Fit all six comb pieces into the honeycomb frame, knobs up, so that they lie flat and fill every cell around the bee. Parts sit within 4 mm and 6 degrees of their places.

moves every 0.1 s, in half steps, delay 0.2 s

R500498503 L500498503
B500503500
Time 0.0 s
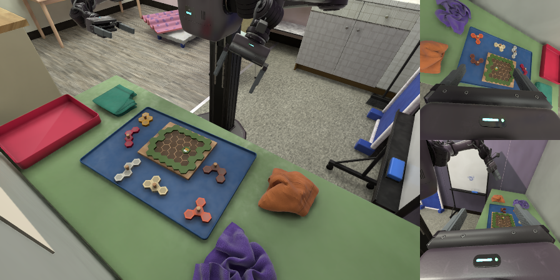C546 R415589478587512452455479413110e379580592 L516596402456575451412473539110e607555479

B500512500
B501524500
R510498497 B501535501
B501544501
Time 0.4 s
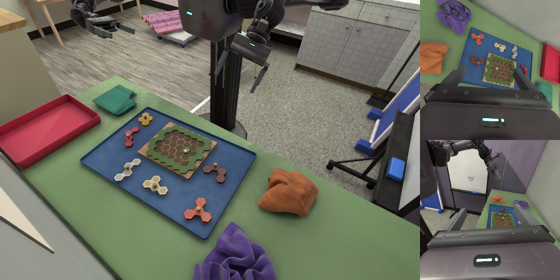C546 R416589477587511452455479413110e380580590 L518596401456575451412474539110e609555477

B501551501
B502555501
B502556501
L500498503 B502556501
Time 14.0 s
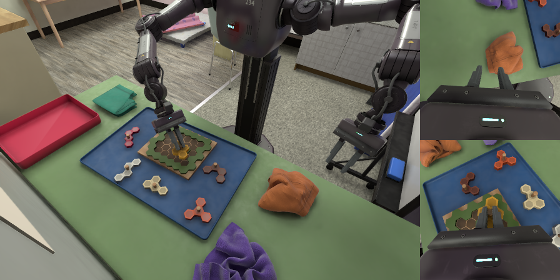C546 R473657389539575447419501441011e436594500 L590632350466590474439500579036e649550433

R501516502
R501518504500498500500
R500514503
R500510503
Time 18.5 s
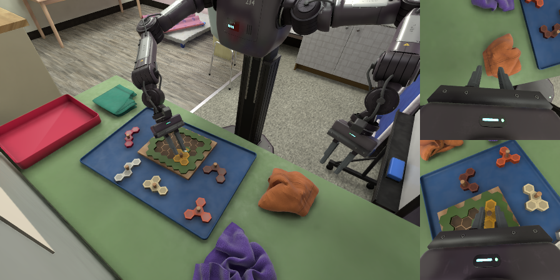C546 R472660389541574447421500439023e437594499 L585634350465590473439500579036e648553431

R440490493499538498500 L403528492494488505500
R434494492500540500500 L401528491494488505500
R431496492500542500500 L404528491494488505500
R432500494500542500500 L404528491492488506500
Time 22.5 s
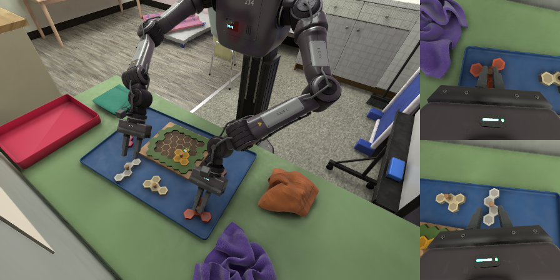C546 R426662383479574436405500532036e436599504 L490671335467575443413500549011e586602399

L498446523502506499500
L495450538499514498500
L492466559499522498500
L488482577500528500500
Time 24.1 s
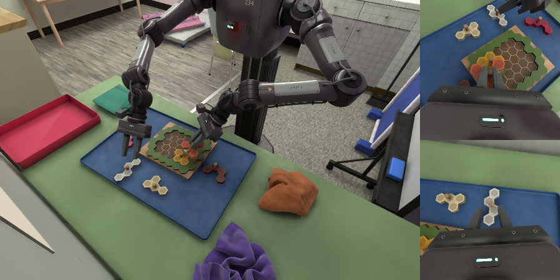C546 R426662383479574436405500532036e436600504 L482657395437575481472500596011e602597399

L498514520500508500500
L501518507
L503516503
L501514502
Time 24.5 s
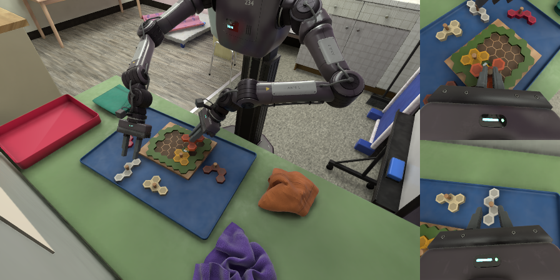C546 R426662383479574436405500532036e436600504 L481659403435575488483500599011e601598400

L501510502
L500506503
L501504502
L501502502
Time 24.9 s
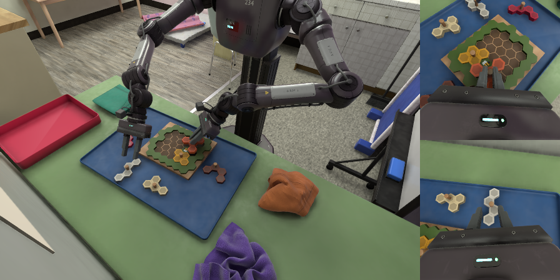C546 R426662383479574436405500532036e436600504 L481663404435575489483500599011e601599400

hold
hold
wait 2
L501498502501502502500
L501502502
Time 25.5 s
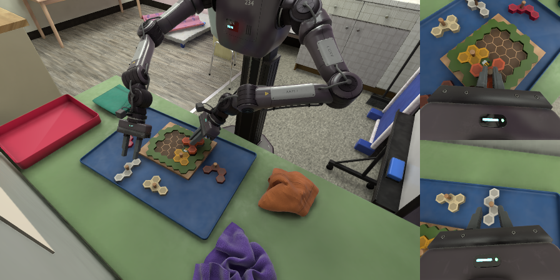C546 R426662383479574436405500532036e436600504 L481664404435575489483500599011e601600400

L503506500
L501510502
L501510502
L500510503
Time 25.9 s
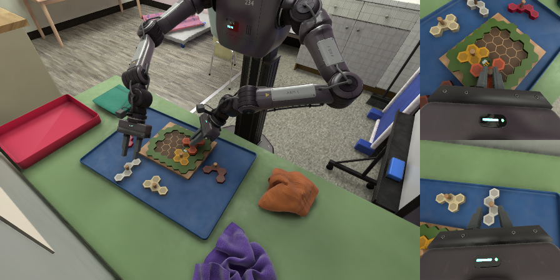C546 R426662383479574436405500532036e436600504 L481665403435575490484500599011e602600400

L500510503
L501508502
L500506500
L501504502
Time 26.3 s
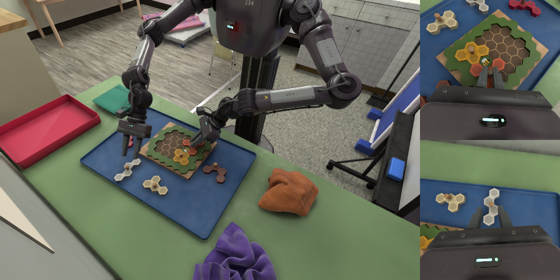C546 R426662383479574436405500532036e436600504 L481667404435575490484500599011e602601401

hold
hold
R499504498 L500502503500500500512
R496510493
R492520484
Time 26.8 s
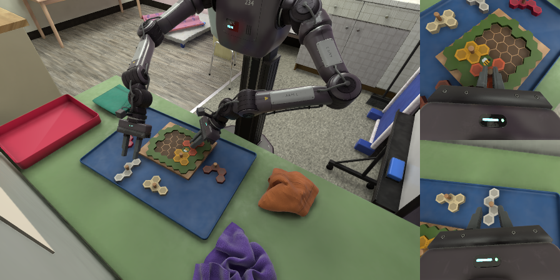C546 R426662383479574436405500532036e436600504 L481668404435575490484500599011e602601401

R488528476
R491528476
R492522481498500501464
R494514489
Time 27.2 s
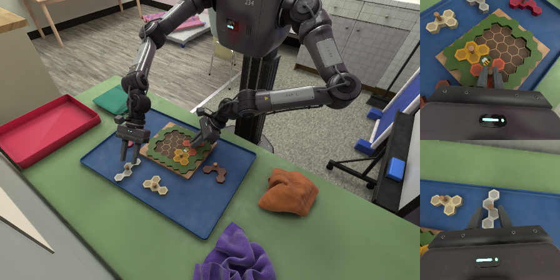C546 R424667379479574436405500532036e440600499 L481668404435575489484500599011e602601401

R497506497
R498500501 L501500502
hold
hold
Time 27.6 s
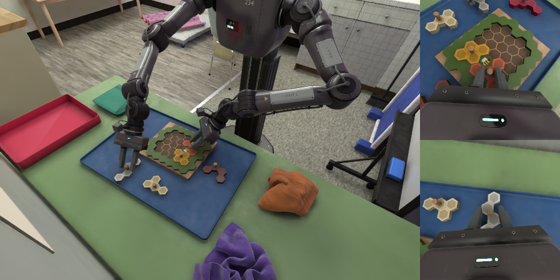C546 R422671376479574436405500532036e443601495 L481668404435575490484500599023e602601401

hold
hold
hold
hold
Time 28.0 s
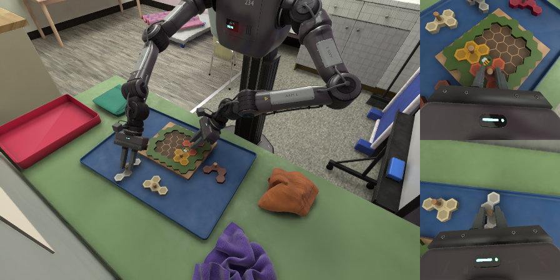C546 R422671376479574436405500532014e443601495 L481668404435575490484500599023e602601401

R500492503 L501488502
R501482504 L501476502
R502462506 L503458497500502500500
R505448509 L509450492500506500513
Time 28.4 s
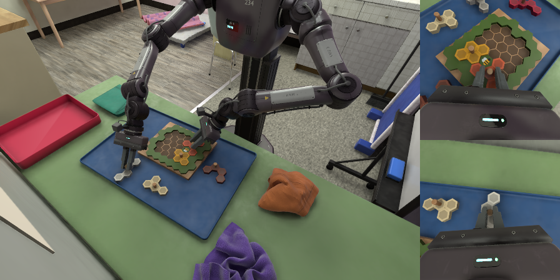C546 R422670376479574436405500532012e443601495 L482667404435575490484499599023e602601401

R515444519500502500500 L523460484500514500500
R525452534500504500500 L537474472499522498500
R540468552500504500500 L549484462500530497500
R552484566500506500500 L556490454500534497500
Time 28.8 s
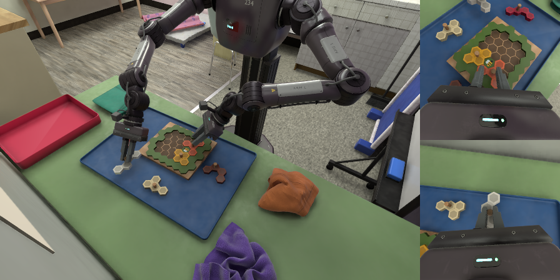C546 R425660379478573436405500533012e439598499 L485658400434575495491500600034e605596400

R561494577502508499500 L560498450500536497500
R565498582502508499500 L560506450500538497500
R565502582500508500500 L561512452499536498500
R563504580500508500500e498524545 L557518456499534498500
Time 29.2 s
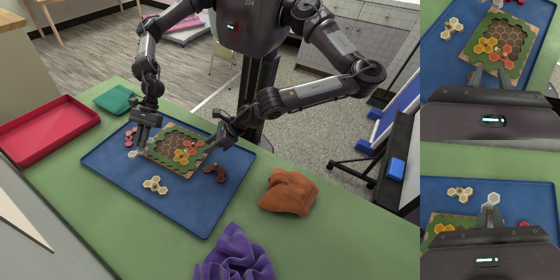C546 R437656393475574437407500537012e433600511 L497657389437577511517500598036e612589400

R557502572500508500500 L548518463499528498500
R548502561500508500500 L535516474499522498500
R534508547 L520510486499514498500
R524512532502502499500 L508504494
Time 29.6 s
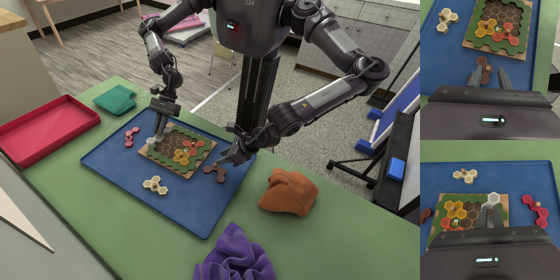C546 R450656409471573439410500543012e432604521 L509661380442577525540500592036e613586399

R512516518
R505518509
R501518504
R500514503
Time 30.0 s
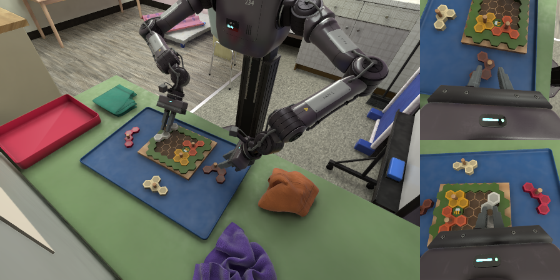C546 R455660415470574440410500544012e432606525 L511662378443578528544500590036e611586399

R500512503
R500506503
R500504503
hold
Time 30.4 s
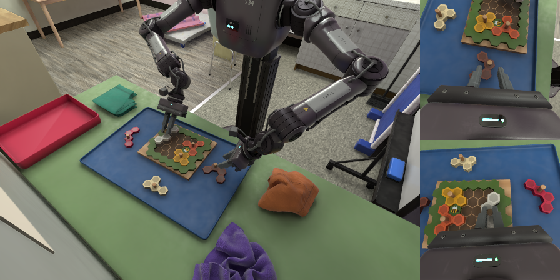C546 R455663415470574440410500544012e432606525 L511662378443578527544500590036e611586399

hold
R501498502
hold
hold
hold
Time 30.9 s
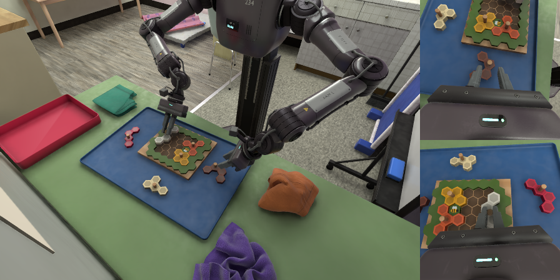C546 R455663415470574440410500544012e432606525 L511662378443578527544500590036e611586399

R500498503498502501500
hold
R501502502
R500506500
R498508501497500500500
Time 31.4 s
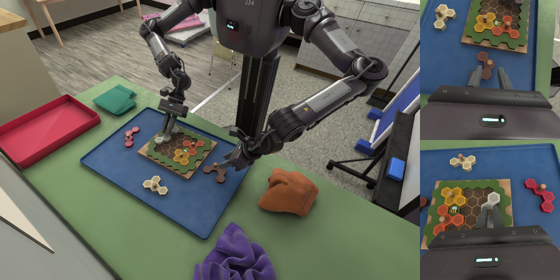C546 R455663415469573440411499545012e432606525 L511662378443578527544500590036e611586399

R500510503
R500510503
R500508503
R500508503
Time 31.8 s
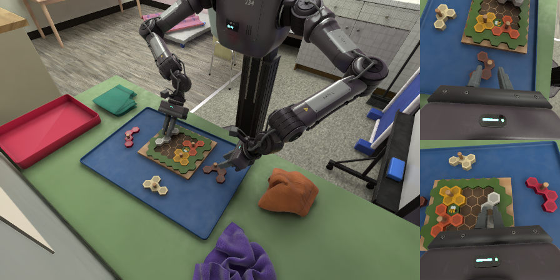C546 R455666415469573439411500545012e432606525 L511662378443578527544500590036e611586399

R500508503
hold
R500502503
hold
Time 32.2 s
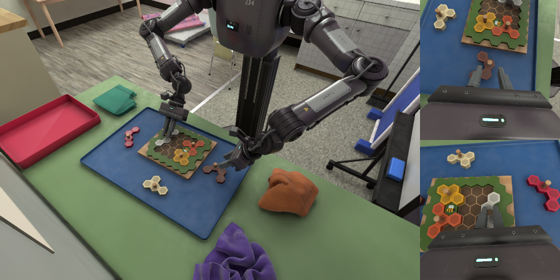C546 R455668415469573439411500545012e432606525 L511662378443578527544500590036e611586399

hold
R500502503500500500511 L495504504
L491510508
L482522512
L473530514502502499500
L471530516
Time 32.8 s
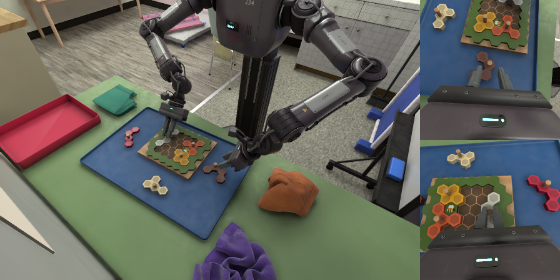C546 R455668415469573439411500545012e432606525 L510664379443578527544500590036e610587398

R501498502 L476524512499500498464
L486516509
L495506507
hold
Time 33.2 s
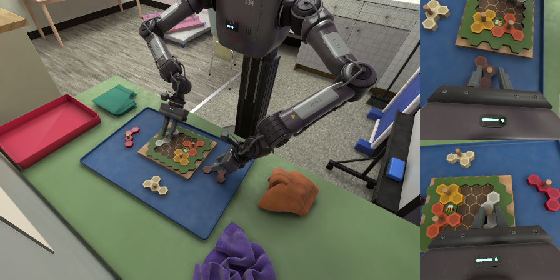C546 R455668415469573439411500545023e432606525 L504670381444578528545499589036e605591398

L500498503
hold
hold
hold
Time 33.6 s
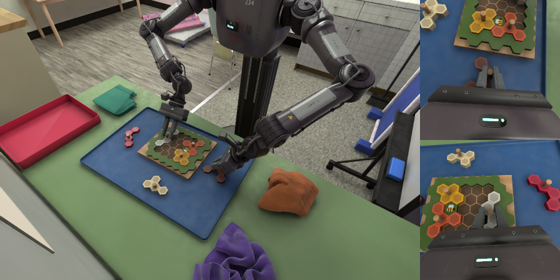C546 R455668415469573439411500545023e432606525 L504671382444578528544500590012e604591398

hold
R500486503 L500492503
R497474503 L500482503
R491462505 L500462503
R481454508500498500513 L497448505500496500500
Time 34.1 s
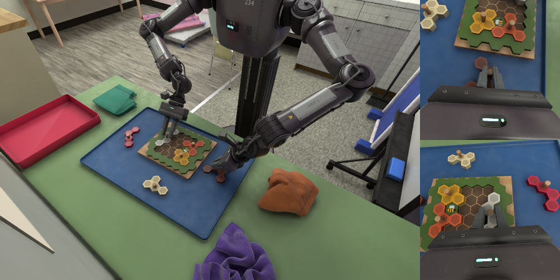C546 R455666415469573439411500545023e432606525 L503670382444578528544500590011e604591398

R459460510502496499500 L489444512500490500500
R437474515502494499500 L478450521500482500500
R417488519502492499500 L466470528500470500500
R404496522503488500500 L456486534500460500500
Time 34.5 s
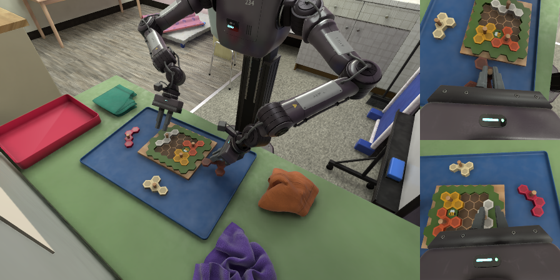C546 R448658416471573439410500543023e431604528 L502660383443578525539500592011e607588398

R401508522503488500500 L449494539498456501500
R406518521502490499500 L449496542498452501500
R423522517502492499500 L450498544500450500500
R443518513502494499500 L451498541500452500500e456526494
